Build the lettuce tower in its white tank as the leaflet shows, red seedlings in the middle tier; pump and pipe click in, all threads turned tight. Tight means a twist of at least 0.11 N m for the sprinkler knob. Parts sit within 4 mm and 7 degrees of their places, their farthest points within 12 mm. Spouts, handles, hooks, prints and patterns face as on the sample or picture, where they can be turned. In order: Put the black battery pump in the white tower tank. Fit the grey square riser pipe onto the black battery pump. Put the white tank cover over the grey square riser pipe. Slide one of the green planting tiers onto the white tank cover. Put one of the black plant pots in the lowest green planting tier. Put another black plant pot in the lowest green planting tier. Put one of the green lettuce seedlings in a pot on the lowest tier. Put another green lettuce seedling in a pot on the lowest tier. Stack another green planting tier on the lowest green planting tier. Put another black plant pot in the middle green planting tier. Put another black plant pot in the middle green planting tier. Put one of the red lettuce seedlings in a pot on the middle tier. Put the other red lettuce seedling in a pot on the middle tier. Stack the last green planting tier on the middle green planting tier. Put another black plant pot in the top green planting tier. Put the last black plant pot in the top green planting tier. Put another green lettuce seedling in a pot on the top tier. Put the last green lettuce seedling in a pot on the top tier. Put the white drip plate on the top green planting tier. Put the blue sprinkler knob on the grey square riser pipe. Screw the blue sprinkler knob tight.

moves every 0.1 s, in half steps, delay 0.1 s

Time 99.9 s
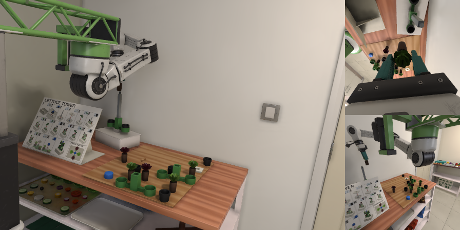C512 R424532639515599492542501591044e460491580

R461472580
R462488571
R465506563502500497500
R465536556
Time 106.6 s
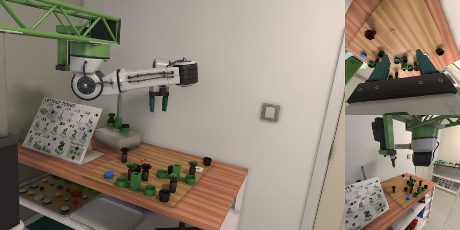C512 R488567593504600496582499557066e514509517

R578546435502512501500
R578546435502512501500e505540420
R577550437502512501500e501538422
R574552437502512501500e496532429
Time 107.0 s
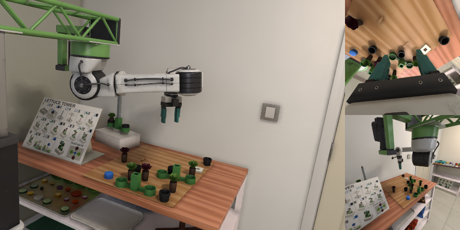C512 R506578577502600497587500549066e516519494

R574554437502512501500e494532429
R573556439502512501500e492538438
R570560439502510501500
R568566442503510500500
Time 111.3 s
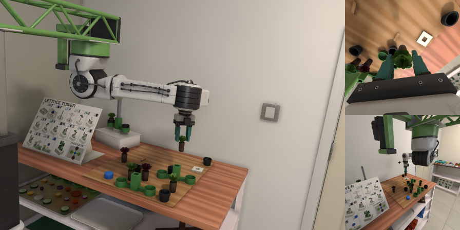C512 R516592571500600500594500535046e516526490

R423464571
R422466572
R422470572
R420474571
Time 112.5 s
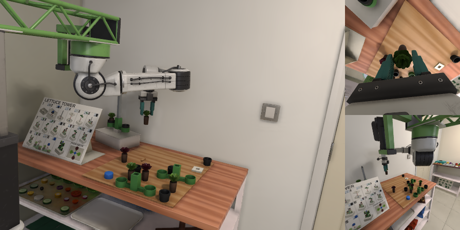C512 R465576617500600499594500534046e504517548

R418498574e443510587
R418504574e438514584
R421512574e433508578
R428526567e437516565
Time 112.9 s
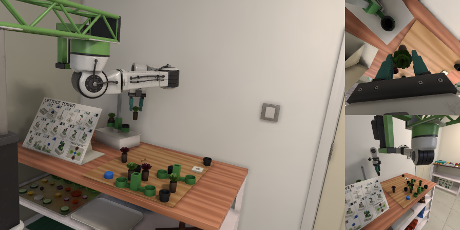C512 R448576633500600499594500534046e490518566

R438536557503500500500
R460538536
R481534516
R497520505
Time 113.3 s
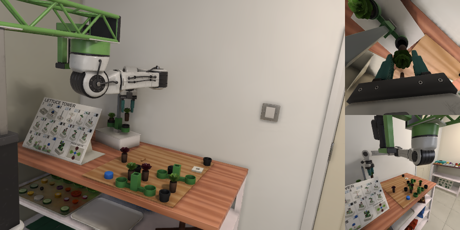C512 R437583644500600500594500534046e481523575

hold
hold
hold
R500508497
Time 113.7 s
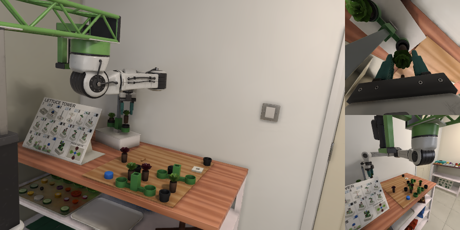C512 R436585644500600500594500535046e481523575

R500518497
R500528497
R501532498
R501532498
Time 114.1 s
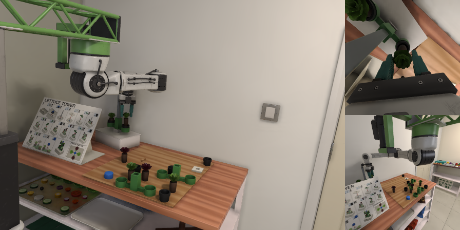C512 R436591643500600500594500535046e482526574

R500528500
R500524500e499522502
R500518500
hold
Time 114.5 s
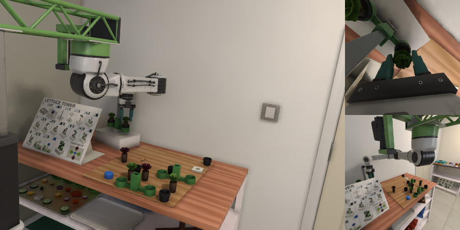C512 R437596643500600500594500534046e481531574

hold
R498502499
hold
hold
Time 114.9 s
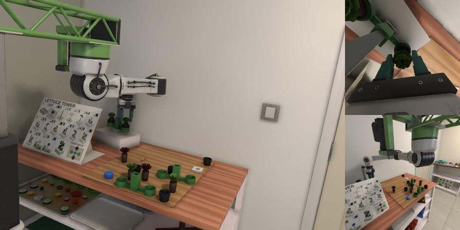C512 R436596643500600500594500534046e481530574

hold
R500500500499500502513
hold
hold
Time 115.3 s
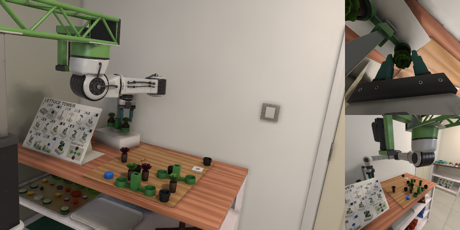C512 R436596644499600500594501534046e481531574

hold
hold
hold
hold
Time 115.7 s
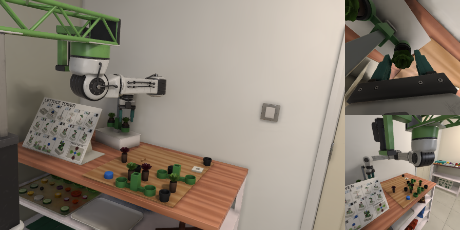C512 R436596644499600500594501534059e481531574

hold
R500482500
R502466497503500500497
R509448487504504501500
R520438472506508502500
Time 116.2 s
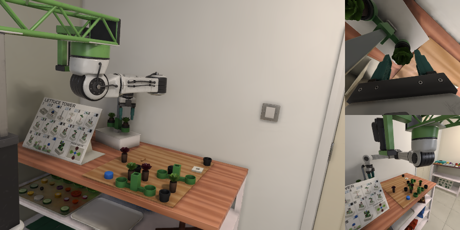C512 R437590642499600502594500533059e483527573

R539442449509510504500
R556456427509510504500
R566472417512512504497
R567484412512512504500
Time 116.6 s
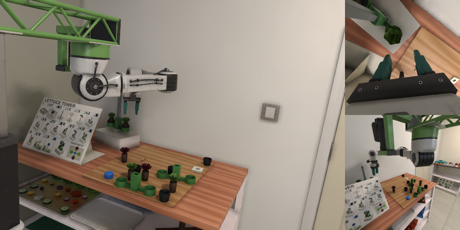C512 R448580629497599510597500526053e498522557

R568492411512514504497
R568496414512514504500
R568502414513514502500
R569506412513514502500e543520366
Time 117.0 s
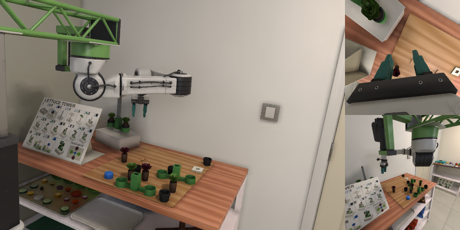C512 R462580610497598520599500516050e512523531

R568508411515514503500e533526359
R568510414516514502500
R568514414514514500500
R568516414513514502500
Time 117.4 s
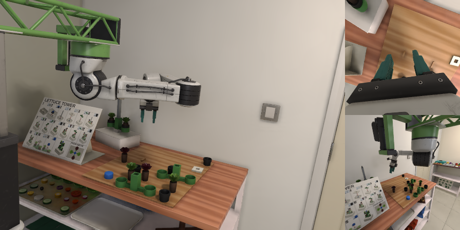C512 R475582594498595531600500507050e516527508

R568518414514516500500
R568522414514516500500
R567524415513514499500
R567526415514514498500
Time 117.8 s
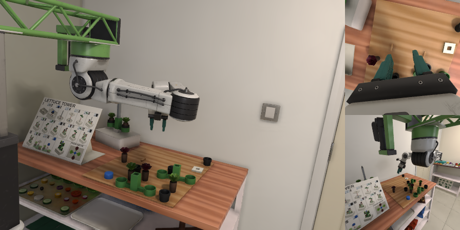C512 R490586575501591541600500496050e512534476

R567530415514514498500
R567536415513512499500
R566542420513512499500
R563546422514512498500
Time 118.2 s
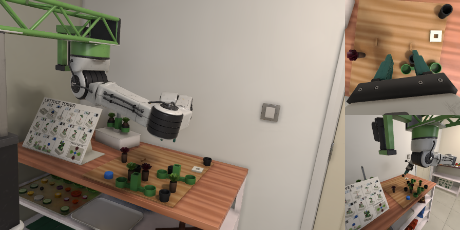C512 R506594555507586550599500485050e494545444

R557556430511512498500
R547562440508510499500
R529554462506508499500
R513540482e473532490
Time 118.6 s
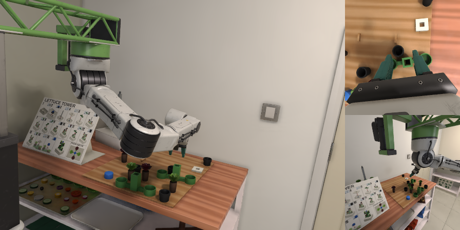C512 R516606543512582556597501478050e479554433

R503522495501502498500
hold
hold
hold
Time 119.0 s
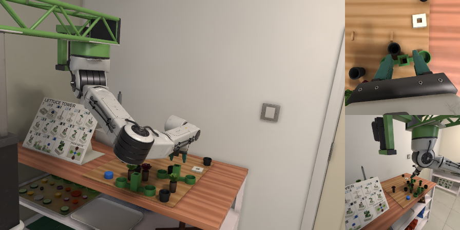C512 R516609542513582556597500477050e478557433

R499510502
R499524502499498502500
R499538502
R500542500
R498536499
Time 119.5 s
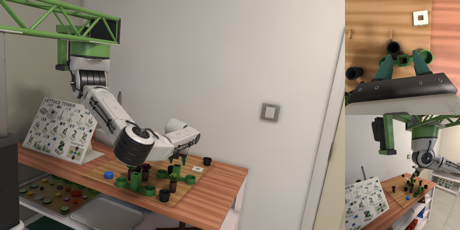C512 R516615543512582556598501478050e477560434

R498524499
hold
R500502500
hold
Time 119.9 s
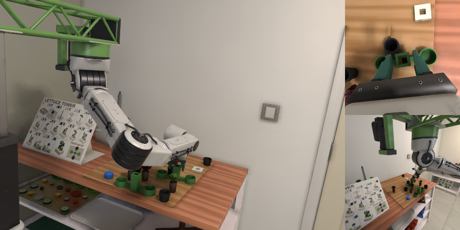C512 R516619542512582556598500478050e476562434

R500500500500500500479
hold
hold
hold
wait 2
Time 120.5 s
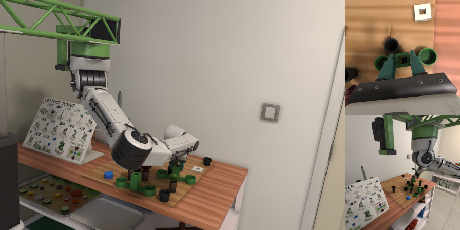C512 R516619542512582556598501478033e476562434

hold
hold
R500498500500500500497
hold
hold
R500500500
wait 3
R500484500
R500466500
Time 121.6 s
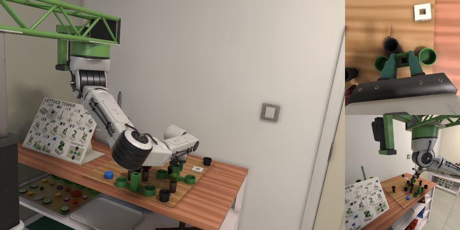C512 R516618542512582556597501478032e477561434

R497442505500494500500
R488424514500488500500
R474414530500486500500
R459414547500484500500e543464523
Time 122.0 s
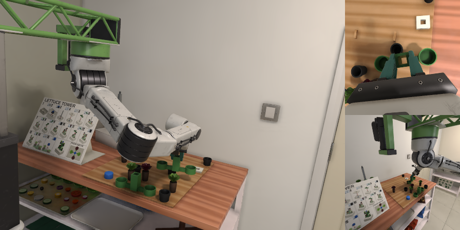C512 R513604546509582556599500484032e482553434

R450418560500482500500e552466534
R447424565500480500500
R444430568500480500500
R443432570501480498500
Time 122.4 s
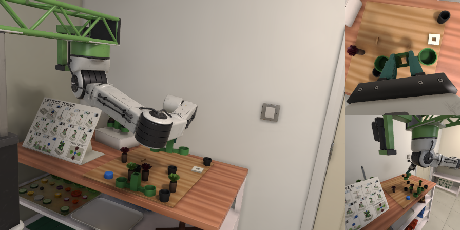C512 R504589557502582557600500497032e490547441

R440434571503478500500
R439436572502478501500
R439438572500478500500
R438440574500478500500
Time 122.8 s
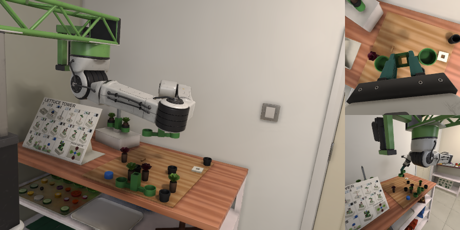C512 R491575572493582557599500512032e503538455

R438442574500478500500
R438444574502478501500
R437444575502476501500
R437444575500476500500
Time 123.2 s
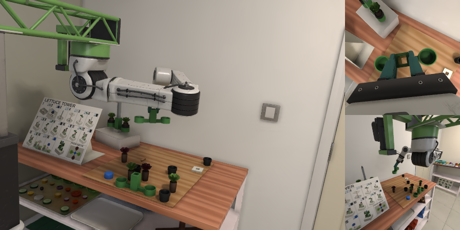C512 R476562590482582554595500531032e514527482

R437446575500478500500
R437448575502478501500
R436450577503478500500
R436450577501478498500
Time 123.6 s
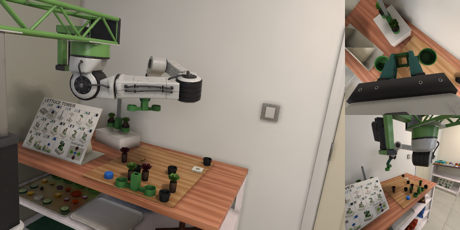C512 R462551607473582550589500546032e516519506

R434452576500478500500
R434454576502478501500
R435456579502478501500
R435458579500478500500
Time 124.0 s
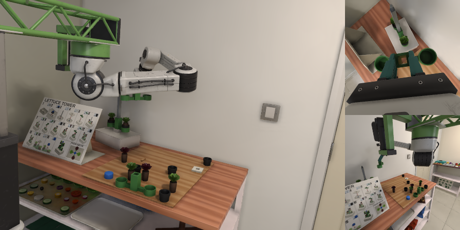C512 R450542621466582546581500559032e513515524

R434460580501480498500
R432462579503482500500
R431468581502482501500
R432476582500482500500
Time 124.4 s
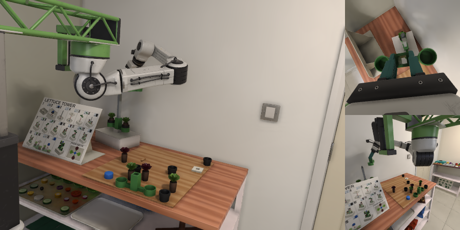C512 R434533641459582540570500571032e501510551

R436492577500484500500
R444506568502486501500
R465520546503492500500
R482526522
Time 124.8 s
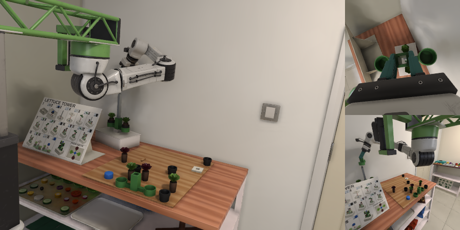C512 R422534655455582535562500578032e489510566

R497518505500500500500
R500506500
hold
hold
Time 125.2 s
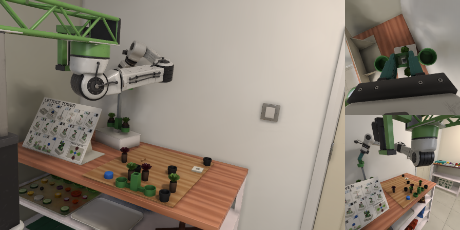C512 R422536656455582535562500578032e488512567

R501508498
R501518498
R500526500
R498528499
R498526499
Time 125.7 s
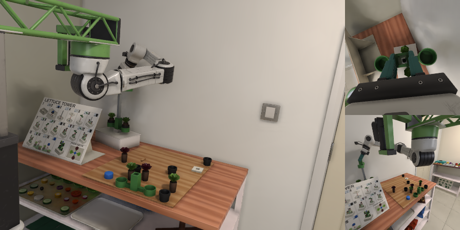C512 R422540656455582535562500578032e489513567

R501522498
R501512498
hold
R500500500
